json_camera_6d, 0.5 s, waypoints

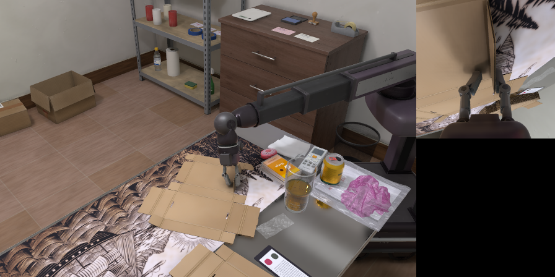R 78 142 1230, 12 97 21, 92 -3 -39, 24. Camera 844, 0 -82 -58
{"arm": {"position": [0.078, 0.142, 1.230], "rotation": [0.375, -0.236, 0.896, 0.919, -0.032, -0.393], "gripper": 0.024}}

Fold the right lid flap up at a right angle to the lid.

{"arm": {"position": [0.085, 0.141, 1.228], "rotation": [0.388, -0.247, 0.888, 0.906, -0.074, -0.416], "gripper": 0.006}}
